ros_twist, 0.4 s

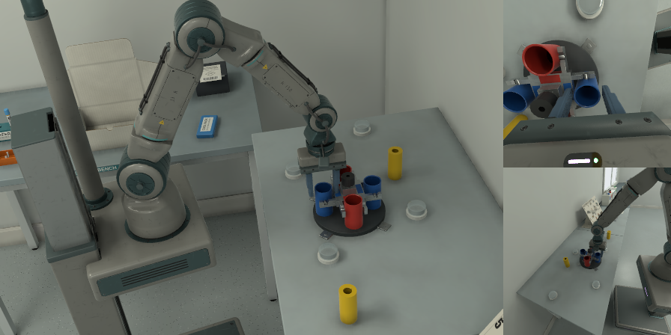R 473 -77 938, 0 -1 -100, -98 21 0, 52. Base. Camera 30 -1281 1976, 17 78 -60, 95 -30 -11

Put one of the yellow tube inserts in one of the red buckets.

twist: {linear: {x: 0.000, y: 0.001, z: 0.027}, angular: {x: 0.00, y: 0.00, z: 0.00}}
gripper: {position: 0.052}
cmd_vel: {linear: {x: 0.000, y: 0.000}, angular: {z: 0.000}}
